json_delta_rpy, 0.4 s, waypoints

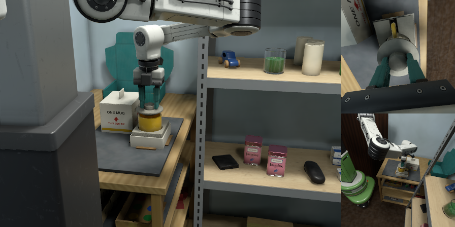R 666 -53 150, 0 0 -100, -7 -100 0, 38. Base. Camera -486 -237 552, 93 9 -35, 10 -100 0

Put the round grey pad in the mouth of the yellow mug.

{"arm": {"position": {"x": 1.4, "y": -0.3, "z": -9.7}, "rotation": {"roll": 0.1, "pitch": -0.1, "yaw": 0.1}, "grip": 0.36}, "base": {"forward": -0.1, "left": 0.0, "turn_left": 0.0}}
